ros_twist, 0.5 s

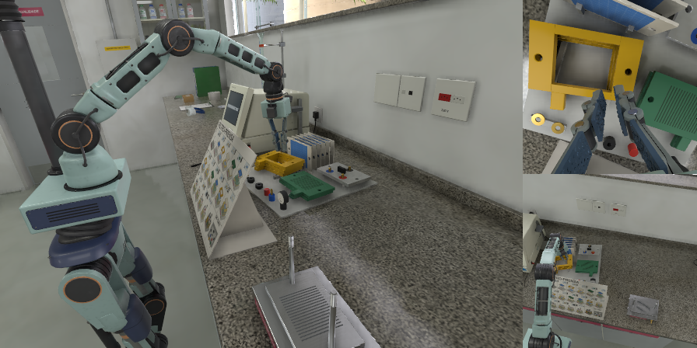R 663 140 134, 9 0 -100, 71 -70 7, 15. Base. Camera 268 -865 498, 27 87 -41, 95 -32 -7

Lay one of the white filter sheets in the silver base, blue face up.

twist: {linear: {x: 0.137, y: 0.069, z: 0.046}, angular: {x: -0.14, y: -0.24, z: 1.18}}
gripper: {position: 0.015}
cmd_vel: {linear: {x: 0.000, y: 0.000}, angular: {z: 0.000}}
